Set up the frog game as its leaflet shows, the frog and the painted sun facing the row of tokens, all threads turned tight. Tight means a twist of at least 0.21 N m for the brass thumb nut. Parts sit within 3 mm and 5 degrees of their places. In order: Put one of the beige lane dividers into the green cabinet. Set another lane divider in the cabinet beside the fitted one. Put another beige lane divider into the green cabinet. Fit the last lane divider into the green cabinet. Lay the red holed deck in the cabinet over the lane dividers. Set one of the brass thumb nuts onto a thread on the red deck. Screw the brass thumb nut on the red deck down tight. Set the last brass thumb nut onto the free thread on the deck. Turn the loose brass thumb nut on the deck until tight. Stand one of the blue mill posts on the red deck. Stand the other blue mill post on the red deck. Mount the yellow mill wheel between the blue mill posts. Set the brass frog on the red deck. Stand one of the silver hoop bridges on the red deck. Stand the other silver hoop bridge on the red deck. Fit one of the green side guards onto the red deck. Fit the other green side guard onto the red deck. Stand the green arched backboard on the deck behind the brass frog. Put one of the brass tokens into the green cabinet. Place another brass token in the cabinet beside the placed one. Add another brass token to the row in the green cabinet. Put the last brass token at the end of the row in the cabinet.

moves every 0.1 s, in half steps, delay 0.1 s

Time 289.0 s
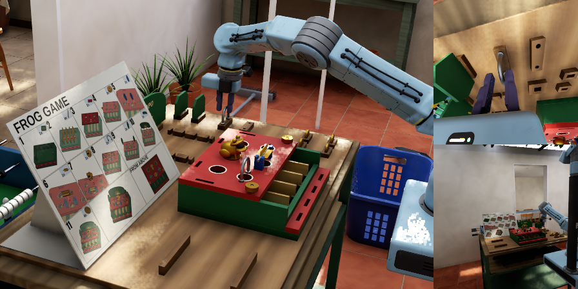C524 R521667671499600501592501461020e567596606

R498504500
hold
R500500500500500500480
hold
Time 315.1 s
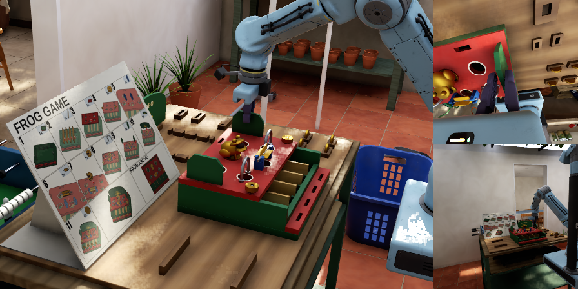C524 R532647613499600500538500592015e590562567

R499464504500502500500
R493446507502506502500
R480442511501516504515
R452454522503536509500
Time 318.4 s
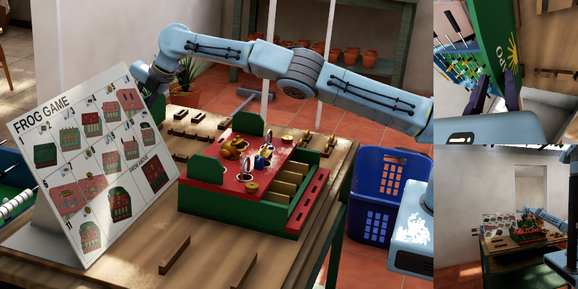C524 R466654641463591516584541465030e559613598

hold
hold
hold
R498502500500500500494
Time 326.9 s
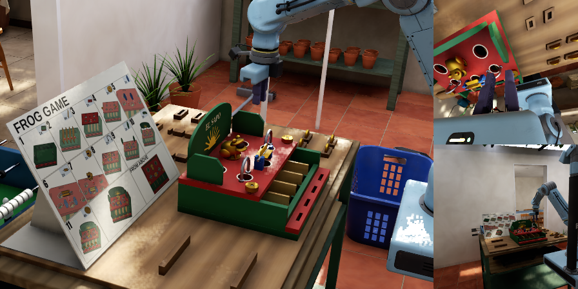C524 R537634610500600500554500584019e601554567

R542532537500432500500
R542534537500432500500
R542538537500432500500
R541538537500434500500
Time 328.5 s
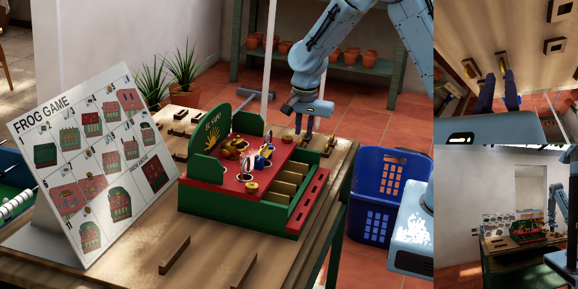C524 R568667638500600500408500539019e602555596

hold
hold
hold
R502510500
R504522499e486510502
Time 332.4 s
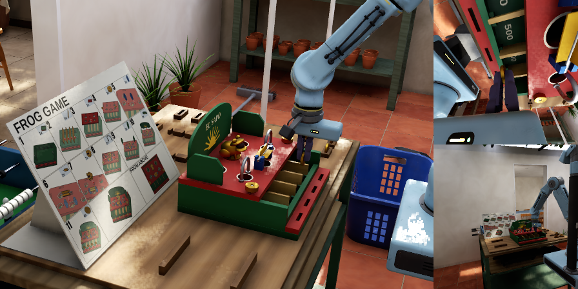C524 R559655571500600500408500538005e616546563

R481516392
R482522398
R485526408
R490530438e483522453
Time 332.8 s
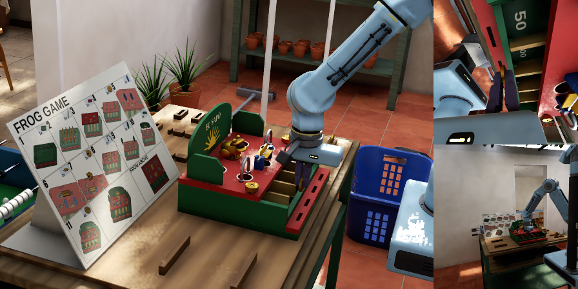C524 R556659548500600500408500538005e613551549

R495530467500502500500e486520459
R498518488e493512479
Re499504494
hold
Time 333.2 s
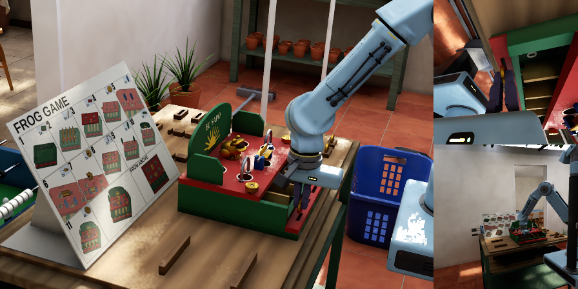C524 R554665538500600500408500539005e611555541

hold
hold
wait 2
R500506500
R500514500500498502500
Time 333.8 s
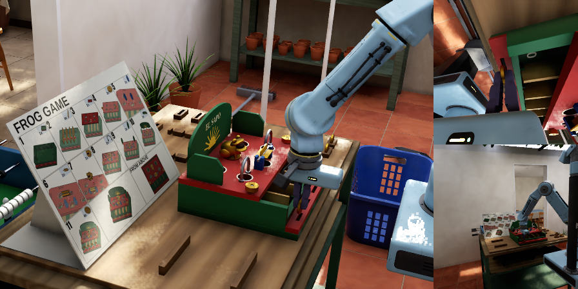C524 R554665538500600500408500539005e611555541

R500514500
R502512500
R502516500
R500518500
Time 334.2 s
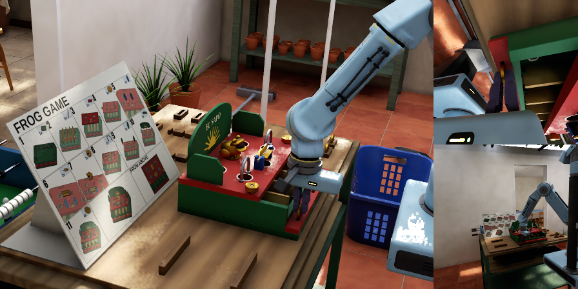C524 R554668538499600500407499538005e609556540

R500512500
R500504500
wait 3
R500502500500500500510
R500502500500500500508
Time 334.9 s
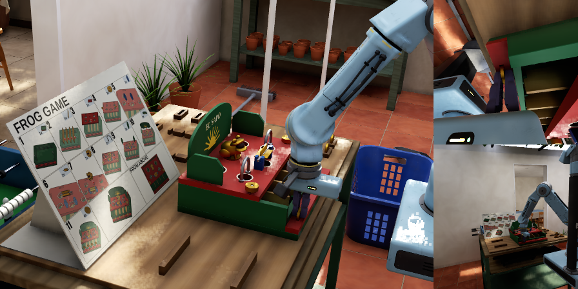C524 R554670538499600500407499538005e608557540

hold
hold
hold
hold
R500482500
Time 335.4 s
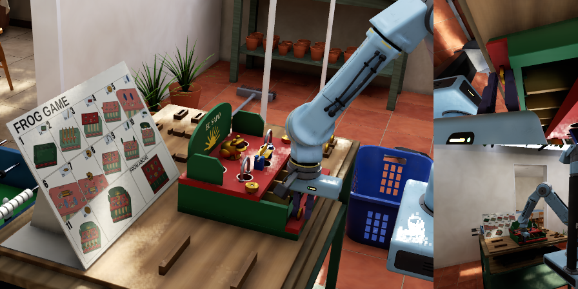C524 R554670538499600500407499538014e608557540

R500464502
R503448509
R507442521500500500504
R518446552
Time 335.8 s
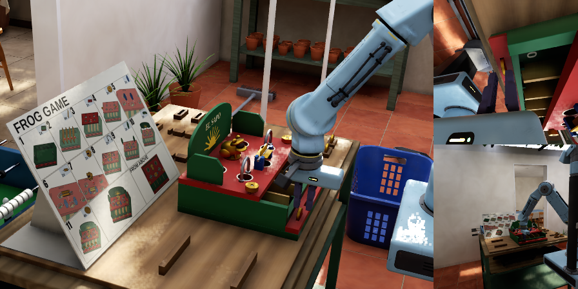C524 R555663539499600500407499538014e612554542

R527460583
R532474603
R535486605
R535490605
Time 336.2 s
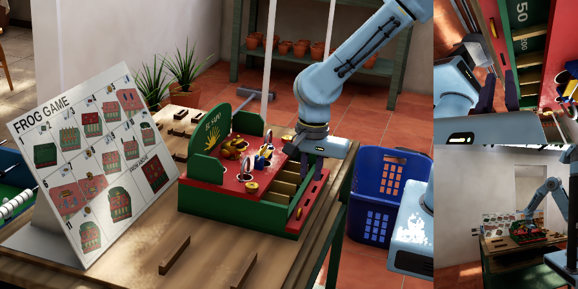C524 R559654555498600499407499538018e619547553

R536492603500502498500
R535496605
R534500603
R533506605
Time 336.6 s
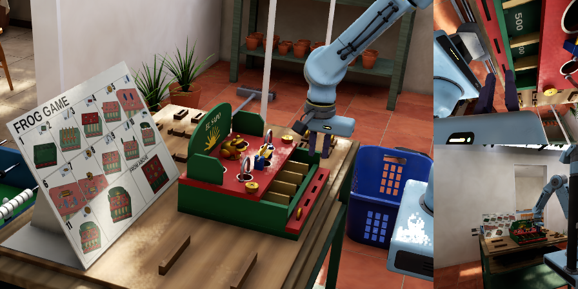C524 R567652578499600499408499538018e623544564

R535512605
R533518605
R534522601
R533524605
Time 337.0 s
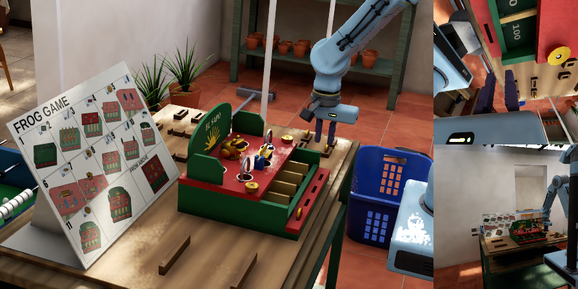C524 R573654598499600500408499538018e621544572

R534524603
R531530596
R527534583
R519534556
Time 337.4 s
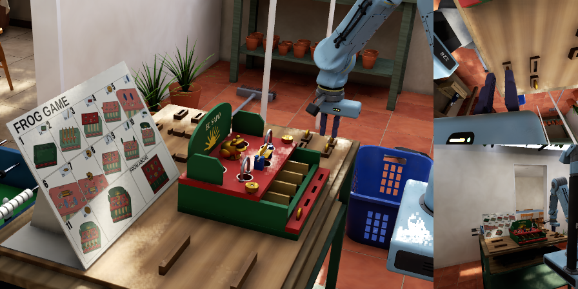C524 R581660623499600500408499539018e614547583

R510532528e470518523
R504520511e480510509
hold
hold
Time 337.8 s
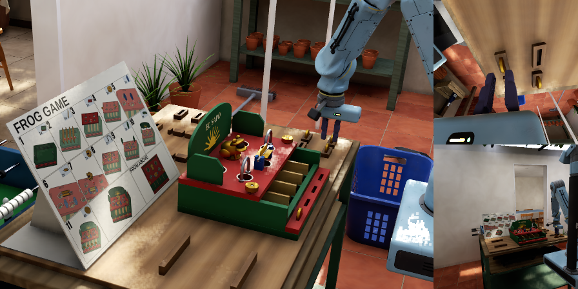C524 R584667631500600500408500538018e608550589

hold
hold
hold
R500510498
R503522496
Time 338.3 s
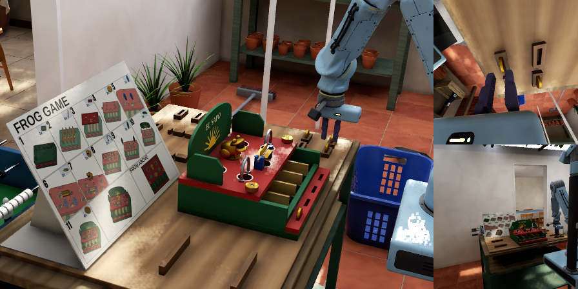C524 R584667632500600500408499539018e608550589

R502526498
R502524498
R500520500
R500516498
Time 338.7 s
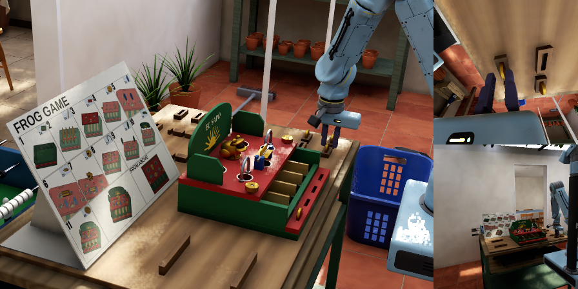C524 R585672631500600500408500539018e605552591

R502508498
hold
hold
R500500500500500500482
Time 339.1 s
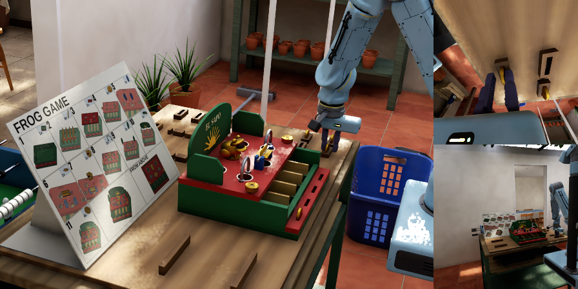C524 R585674631500600500408500538018e604553593

hold
hold
hold
hold
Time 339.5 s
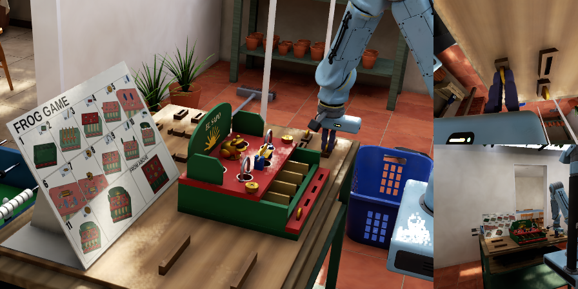C524 R585674631500600500408499538006e604553593

hold
hold
hold
R500490500
R500478500
